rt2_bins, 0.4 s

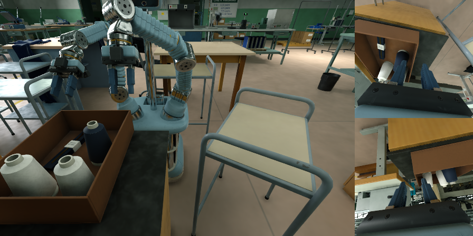R 506 -222 137, 77 1 -64, -1 100 0, 40. L 566 14 172, 41 0 -91, -1 100 0, 40. Camera 1024 185 359, -85 -1 -53, -1 100 0

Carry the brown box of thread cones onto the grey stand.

0 146 129 125 128 128 128 147 144 129 124 128 128 128 147
